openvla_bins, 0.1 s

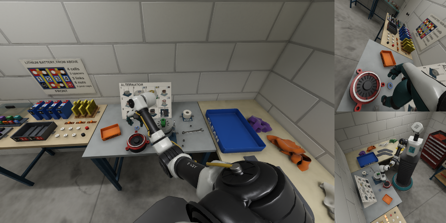R -195 80 756, 5 75 66, -95 -16 25, 54, tips 15 12 124, 24 81 126, 6 81 125, -10 40 66, -22 39 59. Base. Head -37 41. Camera 733, 0 -75 -66

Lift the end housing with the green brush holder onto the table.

144 120 128 128 126 130 142 128 128 128 128 128 128 128 128 128 128 128 128 128 128 128 128 128 128 128 128
